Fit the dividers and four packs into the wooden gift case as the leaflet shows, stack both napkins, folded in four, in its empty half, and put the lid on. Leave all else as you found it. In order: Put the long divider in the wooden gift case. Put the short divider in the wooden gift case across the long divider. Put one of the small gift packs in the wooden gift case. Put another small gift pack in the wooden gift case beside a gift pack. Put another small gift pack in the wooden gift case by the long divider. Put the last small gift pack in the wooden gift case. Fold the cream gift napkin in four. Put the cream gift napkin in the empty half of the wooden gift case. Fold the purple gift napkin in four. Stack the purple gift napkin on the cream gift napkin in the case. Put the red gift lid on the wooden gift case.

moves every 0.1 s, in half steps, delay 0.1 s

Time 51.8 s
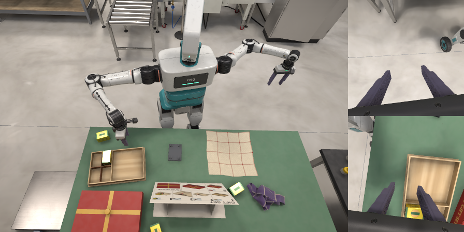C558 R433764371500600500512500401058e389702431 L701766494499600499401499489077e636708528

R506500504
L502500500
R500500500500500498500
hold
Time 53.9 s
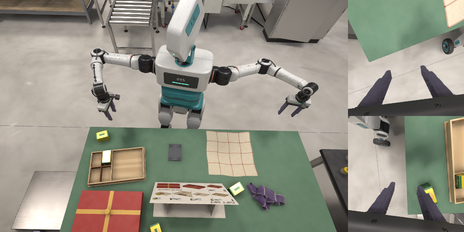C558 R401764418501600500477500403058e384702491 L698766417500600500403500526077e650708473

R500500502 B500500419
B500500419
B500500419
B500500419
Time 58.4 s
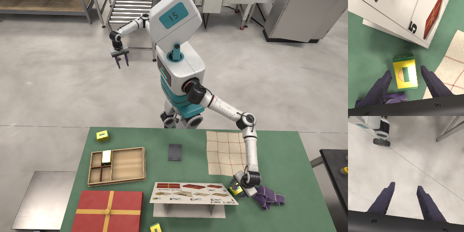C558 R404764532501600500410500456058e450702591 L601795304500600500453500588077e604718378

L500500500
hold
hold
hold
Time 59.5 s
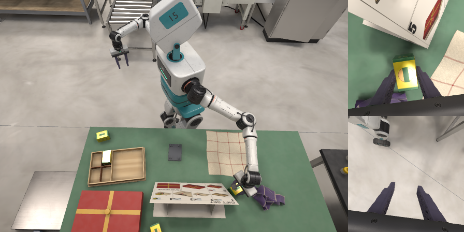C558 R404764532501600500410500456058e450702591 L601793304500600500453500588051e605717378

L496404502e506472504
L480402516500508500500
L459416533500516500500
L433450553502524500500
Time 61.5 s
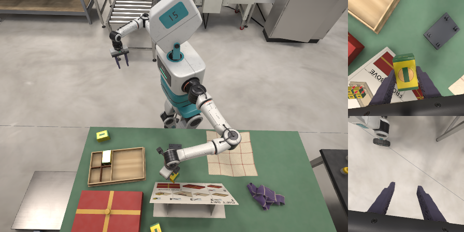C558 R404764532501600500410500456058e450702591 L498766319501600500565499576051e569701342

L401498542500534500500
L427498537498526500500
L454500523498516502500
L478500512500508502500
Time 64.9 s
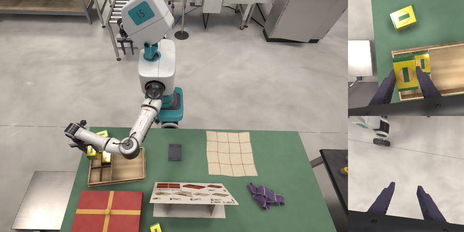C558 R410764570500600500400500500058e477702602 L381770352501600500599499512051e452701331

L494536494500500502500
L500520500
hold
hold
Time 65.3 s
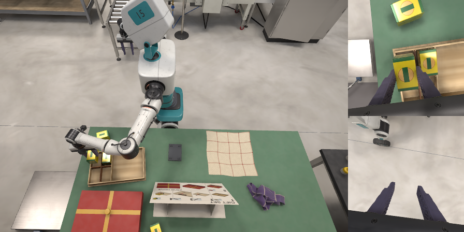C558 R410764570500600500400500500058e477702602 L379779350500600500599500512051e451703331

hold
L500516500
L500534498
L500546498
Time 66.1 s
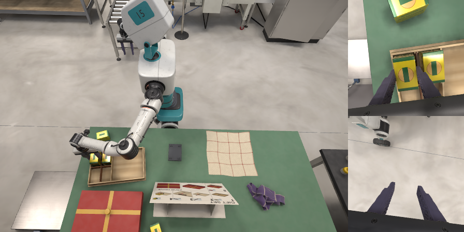C558 R410764570500600500400500500058e477702602 L379791350500600500599500512051e450706332

L500512500
L500506500
hold
hold
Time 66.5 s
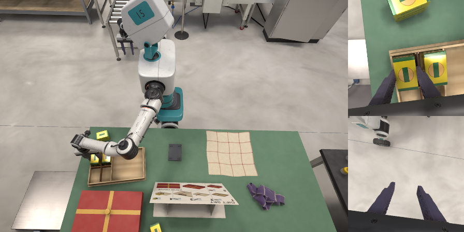C558 R410764570500600500400500500058e477702602 L379793350500600500599500512051e449706332

hold
L500500500500500500510
L500500500500500500507
hold
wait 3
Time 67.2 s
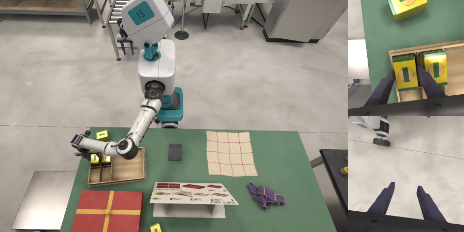C558 R410764570500600500400500500058e477702602 L379793350500600500599500512059e449706332

L500488500
L500466500
L500438504500504500500
L502412514500512500503
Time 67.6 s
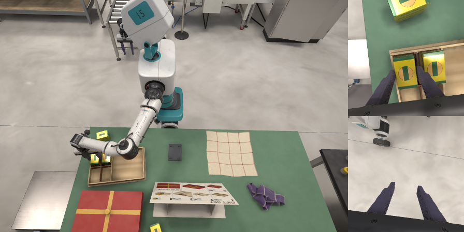C558 R410764570500600500400500500058e477702602 L379790350500600500599500512058e450706332

L503422532500528498510
L503458556500552498500e486486504
L503486572500568500507e478490508
L502498576500570500500
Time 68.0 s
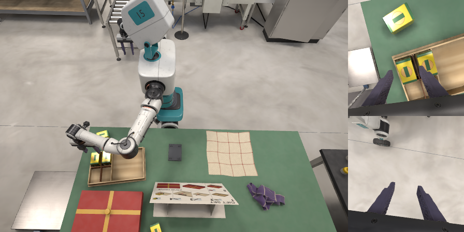C558 R410764570500600500400500500058e477702602 L379775357500600500599500489068e450702332

L502500576500570500503
L504500576500570498500
L504500576500570498500
L504502576502570500500
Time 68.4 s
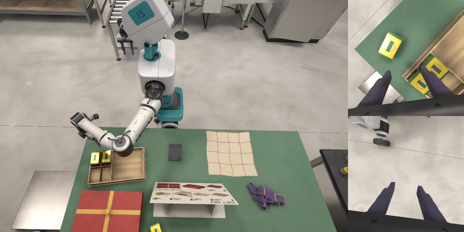C558 R410764570500600500400500500058e477702602 L380775374500600499579500439078e443702334

L503512572502566500500
L503530562500558500500
L503544544500540500500
L502546522502518500500e486508510
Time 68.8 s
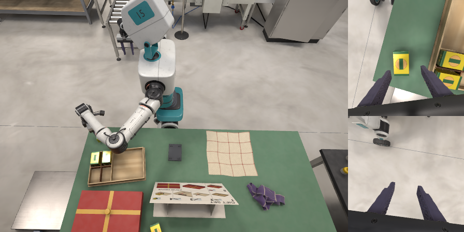C558 R410764570500600500400500500058e477702602 L381778389500600499540499408078e436704339

L500534504
L500516500500500500500
hold
hold
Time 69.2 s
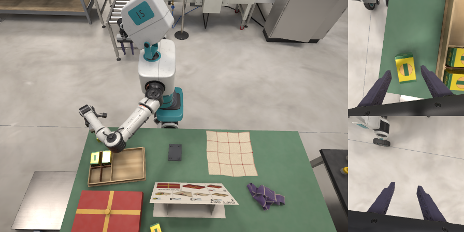C558 R410764570500600500400500500058e477702602 L381785392500600500532500405078e434705340

hold
L500516498
L500534500
L498540500
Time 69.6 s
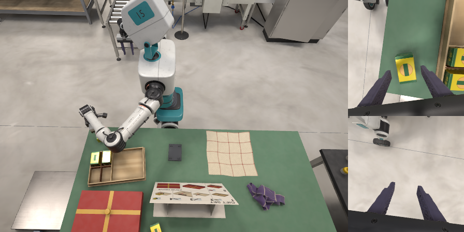C558 R410764570500600500400500500058e477702602 L381787392500600500532500405078e434706340

L498534500
L500526500
L500516500
L500508500
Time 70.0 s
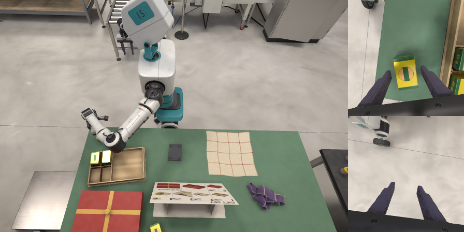C558 R410764570500600500400500500058e477702602 L381794392500600500532500405078e433709341

L500502500
hold
L500500500500502500466
hold
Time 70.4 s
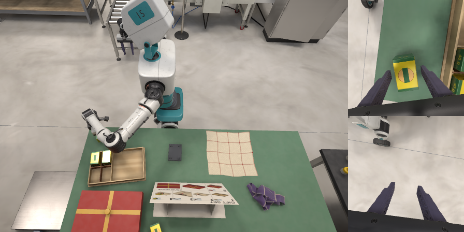C558 R410764570500600500400500500058e477702602 L381795392500600500532500405078e433709341

hold
hold
hold
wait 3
L500478500
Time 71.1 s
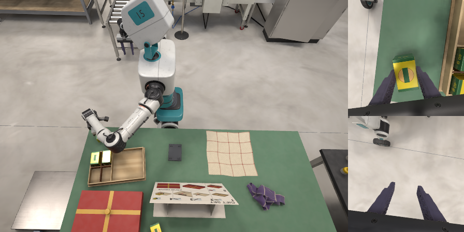C558 R410764570500600500400500500058e477702602 L381795392500600500531500405051e433709341

L500454500
L500426500
L500410496500496500500
L503410472500484500500
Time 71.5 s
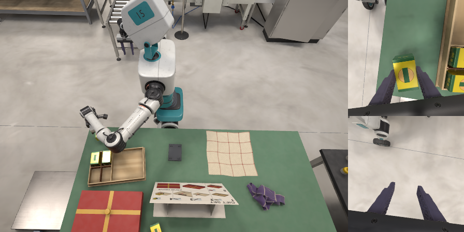C558 R410764570500600500400500500058e477702602 L381786392500600500531500405051e434706340

L501426442500468498500
L502458414502450498500
L502488394500438500500
L500498384500434500500
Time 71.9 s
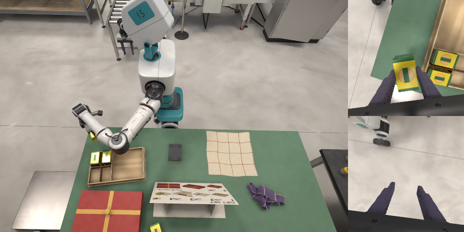C558 R410764570500600499400500500058e477702602 L381770380500600500553500415051e441701335

L500500384498434500500
L502500384498434500500e542496483
L502500384498434500500e536494487
L502500384498434500500e528498491
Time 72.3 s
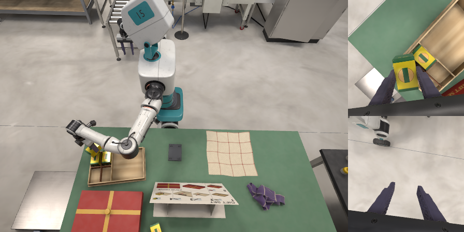C558 R410764570500600499400500500058e477702602 L381770355500600500588500452051e453701330

L502504386498434500500e518502494
L500516398498442500500e510502496
L500530416498452502500
L501538452498472502500
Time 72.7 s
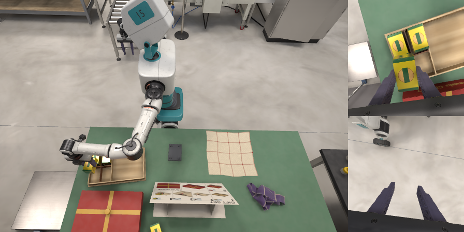C558 R410764570500600500400500500058e477702602 L382771330501600500600499499051e457701329

L500538484
L500522498498500500500
L500508502
hold
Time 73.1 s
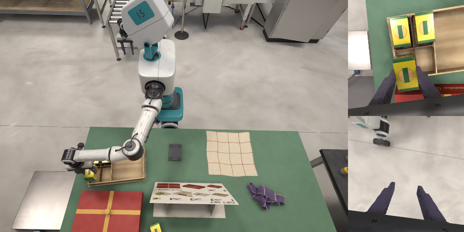C558 R410764570500600500400500500058e477702602 L382778323500600499599500512051e456702329

hold
L500516500
L500534500502500500500
L500548500
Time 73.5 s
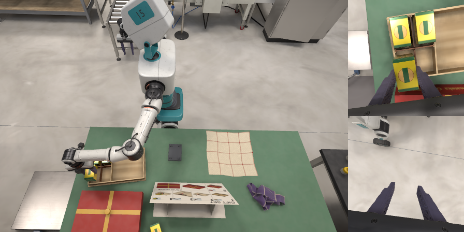C558 R410764570500600500400500500058e477702602 L382780324500600499599500512051e456703329

L500552500
L500544500
L500530500
L500520500
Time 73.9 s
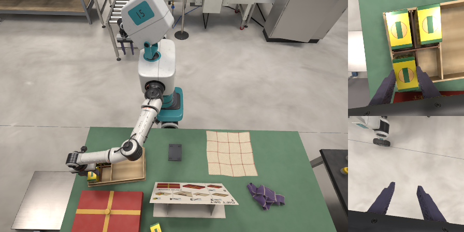C558 R410764570500600500400500500058e477702602 L382791324500600500599500512051e454705330

L500514500
L500508500
L500502500
hold
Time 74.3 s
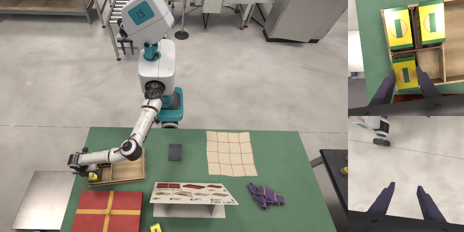C558 R410764570500600500400500500058e477702602 L382794324500600500599500512051e454706330

hold
L500502500500500500510
L500502500500500500507
hold
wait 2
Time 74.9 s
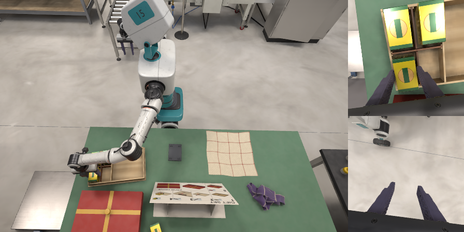C558 R410764570500600500400500500058e477702602 L382794323500600500599500512058e454706330

hold
L500486500
L500464500
L502436498500496502500
L508412496500490500500
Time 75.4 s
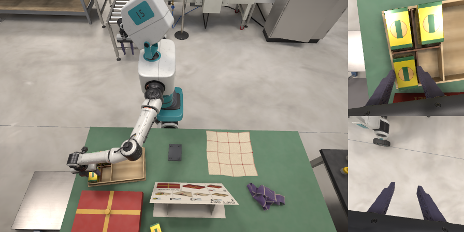C558 R410764570500600500400500500058e477702602 L382790324500600500599500512058e455705330

L518418492502472500504
L534450489504448502500
L544478483504434502508
L546492481506430502500
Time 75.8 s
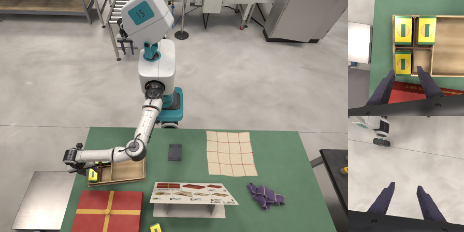C558 R410764570500600500400500500058e477702602 L386775322498600501594501534062e462702328

L546496483506430502503
L546494483504430502500
L546494481504428504503
L546494481504428504500e556500499
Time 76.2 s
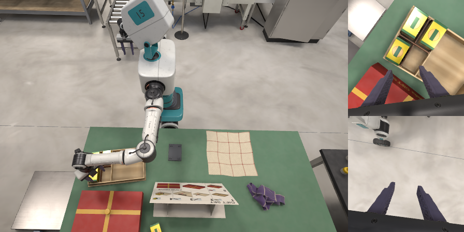C558 R410764570500600500400500500058e477702602 L397773318495600503563501577069e474701327

Re500504500 L546494481502430504500e554504503
L544494481500430504500e554502503
L546494479500430504503e554498505
L546494479500430504500e552500507
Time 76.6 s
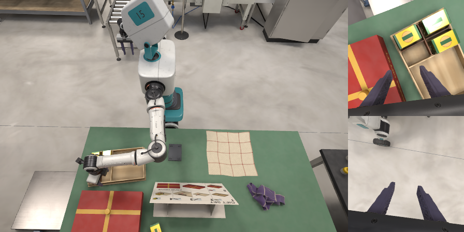C558 R410764570500600499400500500058e477702602 L407771314491600500513501599072e487701327

L546494479500430504500e550500509
L546494479500430504500e546500509
L544494479500432504503e542500511
L542496481498436504500e538500511
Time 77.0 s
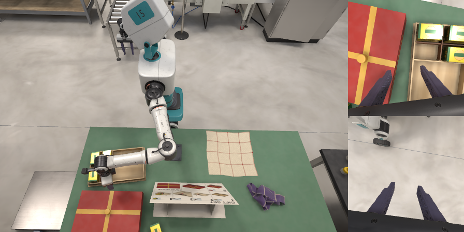C558 R410764570500600500400500500058e477702602 L417770309489599494460501592075e498701329

L540496483498440504500e534500511
L540494481498442502500e528500511
L540494483496444500500e522500508
L538496483496446500500
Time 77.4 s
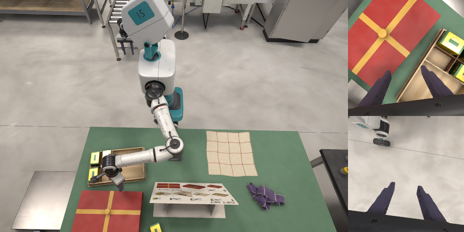C558 R410764570500600500400500500058e477702602 L426769305490599488423500563078e506701332

L538496483496446502500
L540496483496444502500
L541496475498444502500
L541494457498448502500e506504502
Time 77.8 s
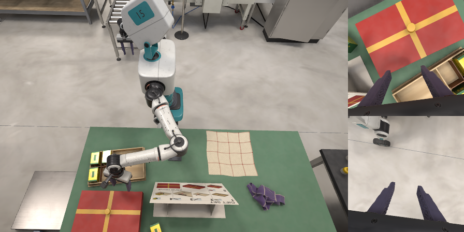C558 R410764570500600500400500500058e477702602 L435768301496598481403501525078e510700334

L535496435498458500500e496506498
L524498416498476500500e482502492
L514500406498490500500e470500485
L508500402e460502483
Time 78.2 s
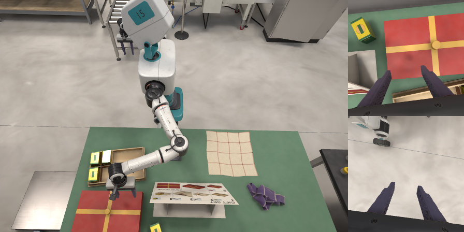C558 R410764570500600500400500500058e477702602 L443767287501598480400500495078e510700334

L510500400e454502483
L514500402e452502483
L530500411498502500500
L554502425
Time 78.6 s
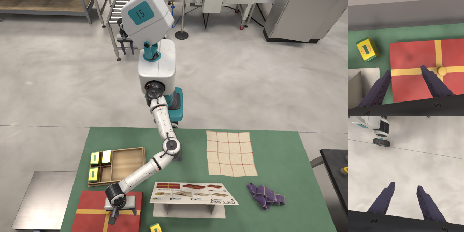C558 R410764570500600500400500500058e477702602 L445767266501598480400500493078e500701330

L575504440
L587504452
L591510464e526506507
Re500502500 L591522472e526512509
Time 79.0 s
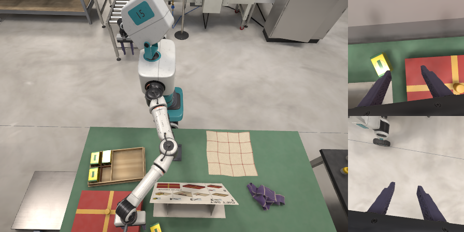C558 R410764570500600499400500500058e477702602 L461768252501598480400500494078e499701330

L582534480498496500500e524512506
L570546489498490500500e520514504
L550548497500480498500
L526542501500470498500
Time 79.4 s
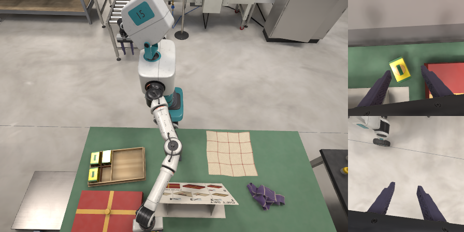C558 R410764570500600499400500500058e477702602 L479775247502598479400500490078e504704331

L510534502498466500500
L506528504500470500500
L504520502500480500500
L500508500
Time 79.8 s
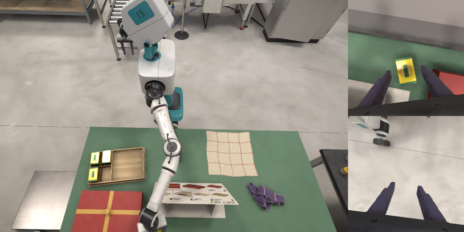C558 R410764570500600500400500500058e477701602 L483783248507598480405500467078e503705331

hold
hold
hold
L500518500
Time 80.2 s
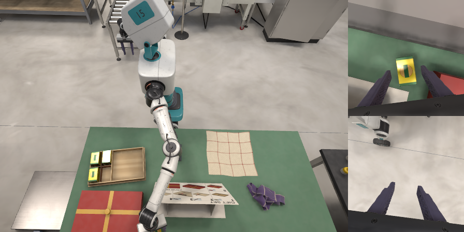C558 R410764570500600500400500500058e477701602 L483784248507598480407500464078e502705331

L500534500
L498538498
L498534498500502500500
L500526500
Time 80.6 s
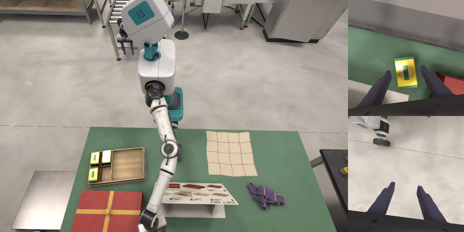C558 R410764570500600500400500500058e477701602 L483791247508598480407500464078e501707330

L500516502
L500508500
hold
hold
